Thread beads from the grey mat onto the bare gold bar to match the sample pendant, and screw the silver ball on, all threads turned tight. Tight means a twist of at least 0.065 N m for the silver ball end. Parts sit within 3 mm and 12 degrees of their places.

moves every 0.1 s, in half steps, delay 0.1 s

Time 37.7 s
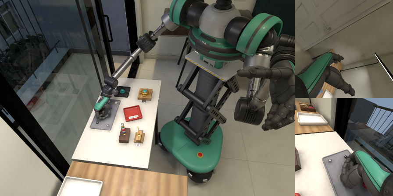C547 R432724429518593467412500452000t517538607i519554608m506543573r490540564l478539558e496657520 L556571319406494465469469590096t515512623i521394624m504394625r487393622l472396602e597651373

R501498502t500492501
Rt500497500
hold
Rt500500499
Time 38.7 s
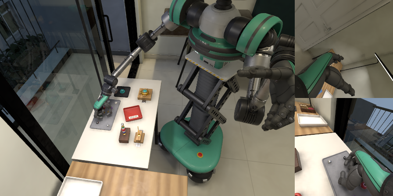C547 R432720430518593467412500452010t517529606i517565608m506543574r490540566l478539559e496656523 L556571319406494465469469590096t515512623i521394624m504394625r487393622l472396602e597651373

R489474523
R494486514
R495494504
R496498502
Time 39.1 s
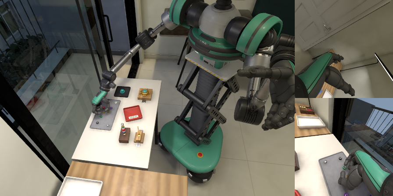C547 R430717434518593467412500452010t517529606i517565608m506543574r490540566l478539559e495655526 L556571319406494465469469590096t515512623i521394624m504394625r487393622l472396602e597651373

hold
R500500500
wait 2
R501500502500504500500
R504500503500510500500
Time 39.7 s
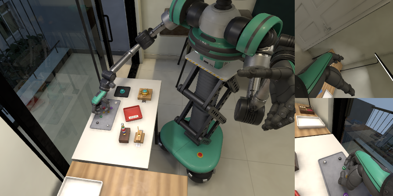C547 R430717434518593467412500453010t517529606i517565608m506543574r490540566l478539559e495655526 L556571319406494465469469590096t515512623i521394624m504394625r487393622l472396602e597651373

R506500504500520500500
R507500505498528501500
R508500507498534501500
R509500509500536500500
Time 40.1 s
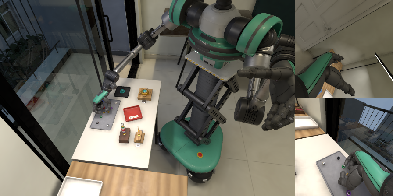C547 R431717435511592463405499470010t517529606i517565608m506543574r490540566l478539559e499658528 L556571319406494465469469590096t515512623i521394624m504394625r487393622l472396602e597651373

R509500509499538498500e522520500
R508500507498538501500e522520496
R510500506498538501500
R510500506500538500500
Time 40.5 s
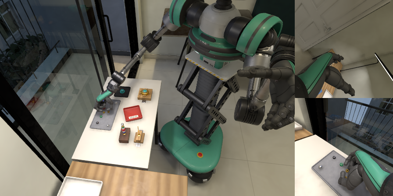C547 R433717437500592461400499498010t517529606i517565608m506543574r490540566l478539559e504663527 L556571319406494465469469590096t515512623i521394624m504394625r487393622l472396602e597651373

R510500506500538500500
R510500506500538500500
R512500506500538500500
R509500505500538500500
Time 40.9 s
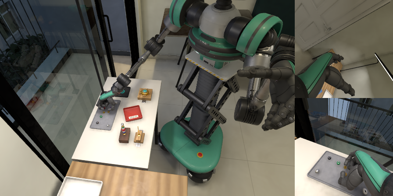C547 R434717438490592462403499522010t517529606i517565608m506543574r490540566l478539559e508666524 L556571319406494465469469590096t515512623i521394624m504394625r487393622l472396602e597651373

R510500506500538500500
R510500506500538500500
R509500505498538501500e508508467
R509500505498538501500
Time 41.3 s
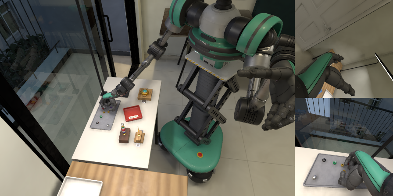C547 R436717439478591466415499552010t517529606i517565608m506543574r490540566l478539559e512670516 L556571319406494465469469590096t515512623i521394624m504394625r487393622l472396602e597651373

R509500505500538500500
R509500505499538498500
R509500505499538498500
R509500505500538500500
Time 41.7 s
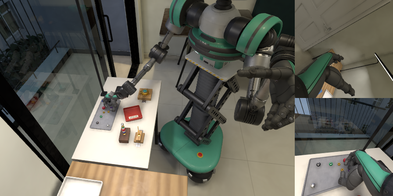C547 R437717441470591471430500572010t517529606i517565608m506543574r490540566l478539559e514671509 L556571319406494465469469590096t515512623i521394624m504394625r487393622l472396602e597651373

R511500504500536500500e491488464
R511500504500536500500e485484469
R507498505500534500500
R506500504500528500500
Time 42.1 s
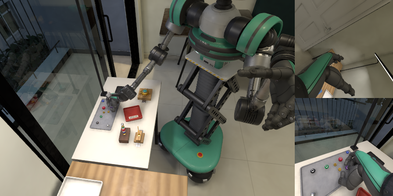C547 R439717442462591481455500589010t517529606i517565608m506543574r490540566l478539559e514668500 L556571319406494465469469590096t515512623i521394624m504394625r487393622l472396602e597651373

R503498501500518500500
R503500501500510500500
R501502502
R499502503500502500500
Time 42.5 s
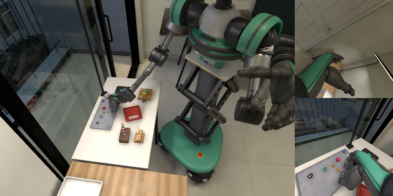C547 R440717443460591485464500593010t517529606i517565608m506543574r490540566l478539559e514668497 L556571319406494465469469590096t515512623i521394624m504394625r487393622l472396602e597651373

hold
hold
R500500500
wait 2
R493506499
R483516497
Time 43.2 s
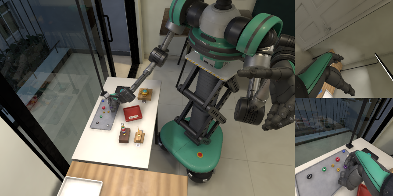C547 R439717443460591485464500593010t517529606i517565608m506543574r490540566l478539559e514667496 L556571319406494465469469590096t515512623i521394624m504394625r487393622l472396602e597651373

R478524495499500498500
R478528495
R485524496
R496518500
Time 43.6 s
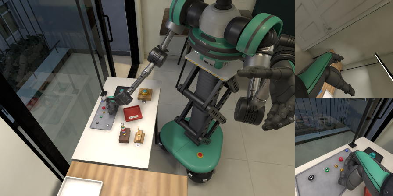C547 R435723442461591485464500593010t517529606i517565608m506543574r490540566l478539559e512665492 L556571319406494465469469590096t515512623i521394624m504394625r487393622l472396602e597651373

R500510500
hold
hold
Rt500503500i500497500
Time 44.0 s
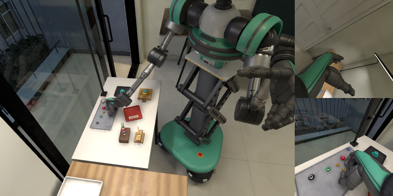C547 R434725442461591485464500593010t517529606i517565608m506543574r490540566l478539559e512665492 L556571319406494465469469590096t515512623i521394624m504394625r487393622l472396602e597651373

Rt500505500i500495500
hold
Ri500495500
Ri500495500
Rt500501500i501495500
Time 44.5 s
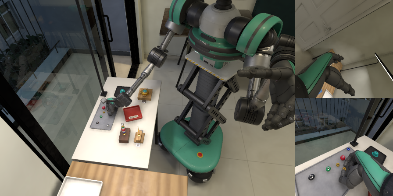C547 R434725442461591485464500593003t517534606i518560608m506543574r490540566l478539559e512665492 L556571319406494465469469590096t515512623i521394624m504394625r487393622l472396602e597651373

Rt500502500i501495500
Rt500499499i500499499
Rt500501498i500499498m500500497r500501498l501500498
Ri500497498r500500497
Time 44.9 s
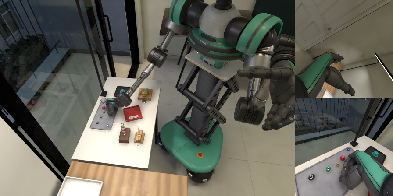C547 R434724442461591485464500593001t517534607i519557609m506543574r490540566l478539559e512665492 L556571319406494465469469590096t515512623i521394624m504394625r487393622l472396602e597651373

Rt501503499m500500497r500500497l501500497
Rt501502500m500500497r500500497l500501498
Rm500500497
Rr500501498l500501499
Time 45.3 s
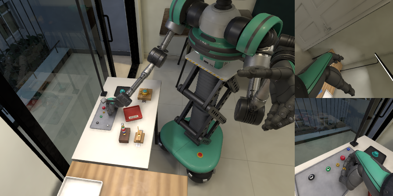C547 R434724442461591485464500593001t518534606i518557608m506544570r490540562l479540556e512665492 L556571319406494465469469590096t515512623i521394624m504394625r487393622l472396602e597651373

R500494500
R501486502
R501476502
R504468498
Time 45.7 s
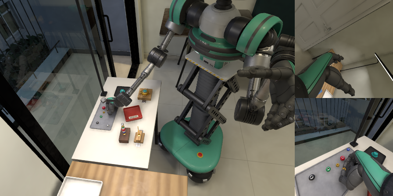C547 R435723442461591485464500593001t518534607i519556608m507544569r490541561l479540555e512665493 L556571319406494465469469590096t515512623i521394624m504394625r487393622l472396602e597651373

R519462484500496500500
R535460467500494500500
R554462451500490500500
R567464441501488502500e516504483
